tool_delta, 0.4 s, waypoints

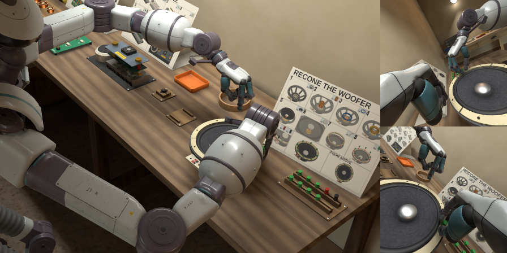R 266 1040 1265, 3 100 9, 45 -9 89, 14, tips 21 44 152, 34 76 154, 9 81 154. L 209 1006 1461, 21 94 -27, -77 33 54, 0, tips 29 -55 100, 26 -60 154, 8 -55 93. Base. Camera 1172, 2 60 80, 100 -3 0

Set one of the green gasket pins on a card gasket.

R500500495500500500511t501487502i500501500m500497500 L500500500t500500500i500500500m500500500 B500500500
